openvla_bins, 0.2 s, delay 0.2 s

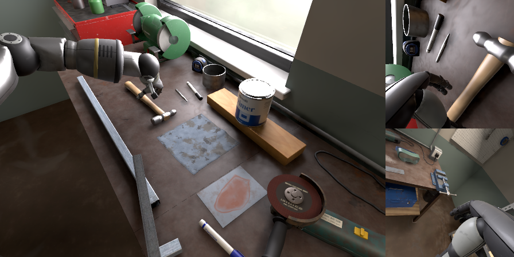R -197 452 -98, 2 71 70, 98 11 -14, 81, tips 13 -10 103, 18 89 104, 3 90 105, -11 90 102, -24 88 86. L -174 -128 829, -60 42 68, -62 31 -73, 67, tips 12 0 104, 21 -80 106, 5 -79 106, -8 -33 56, -18 -33 50. Camera 536, -2 -71 -70

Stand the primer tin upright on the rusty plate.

128 128 128 128 128 128 255 128 128 128 128 128 128 128 128 128 128 128 128 128 128 128 153 127 104 134 132 99 249 128 128 128 128 128 128 128 128 128 128 128 128 128 128 128
